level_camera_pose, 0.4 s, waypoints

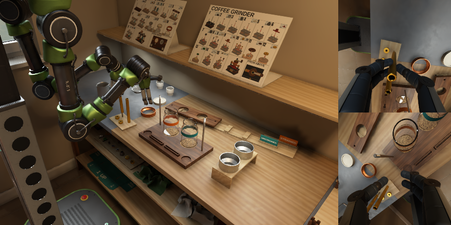R -96 605 1118, 14 98 17, 6 16 -99, 28, tips 0 -23 146, 12 21 146, -12 22 146. L -258 642 1255, 0 100 0, 70 0 71, 5, tips 0 10 145, 12 -12 147, -12 -11 146. Base. Camera 1623, 0 52 85, 100 0 0
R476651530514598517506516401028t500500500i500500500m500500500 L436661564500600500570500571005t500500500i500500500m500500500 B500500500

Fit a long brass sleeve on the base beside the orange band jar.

R454653545504600504515503401027 L425652575500600500570500571000t500491496i500507497m500506498
